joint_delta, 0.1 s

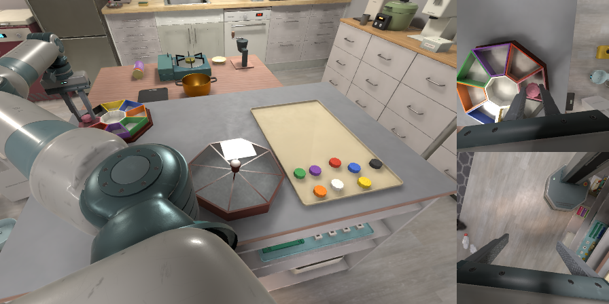R joints -13 125 28 118 -55 84 -142, 437 -393 295, 0 0 -100, 0 100 0, 128. L joints 92 126 -89 54 87 -92 13, -79 936 66, 0 0 -100, -100 10 0, 35. Torso joints 647. Base. Head 62 44. Camera 89 74 538, 34 63 -70, 88 -47 0

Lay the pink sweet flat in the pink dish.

L510500487499498508499498 B500500500
